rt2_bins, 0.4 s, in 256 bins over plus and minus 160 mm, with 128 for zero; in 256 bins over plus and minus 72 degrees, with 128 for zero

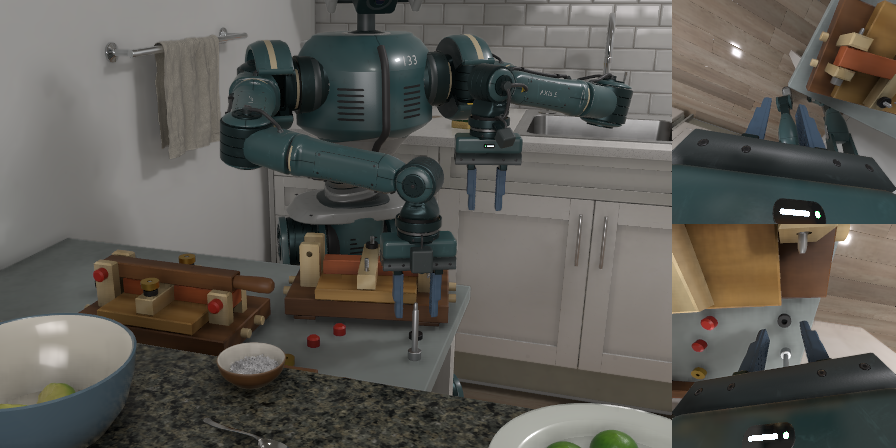R 543 -84 52, -1 0 -100, 22 98 0, 44. L 399 100 168, 1 0 -100, -37 -93 0, 35. Base. Camera 1537 -494 543, -91 26 -31, 27 96 -1

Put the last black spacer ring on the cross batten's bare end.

0 128 128 125 128 128 128 154 128 128 128 128 128 128 174 128 128 128
